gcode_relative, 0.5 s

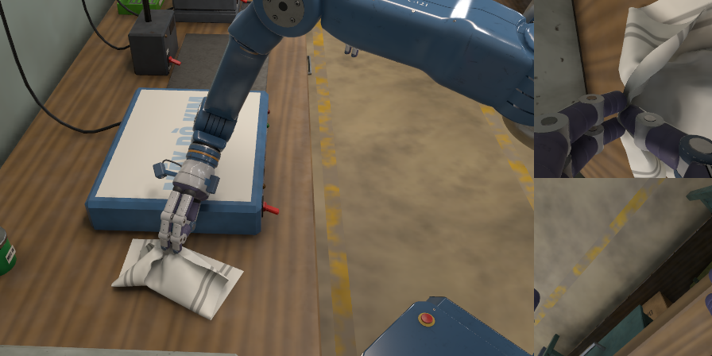R 658 -225 942, 0 0 -100, 0 100 0, 126, tips 0 -75 146, 12 74 147, -12 74 147. L 466 550 880, -36 72 -59, 27 -53 -81, 0, tips 0 6 146, 12 -5 148, -12 -5 147. Camera -88 850 1549, 55 -52 -65, -68 -73 1

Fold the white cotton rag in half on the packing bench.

T2 G91 G1 X-0.3 Y0.6 Z12.1 A4.5 B2.4 C0.1 S0.0
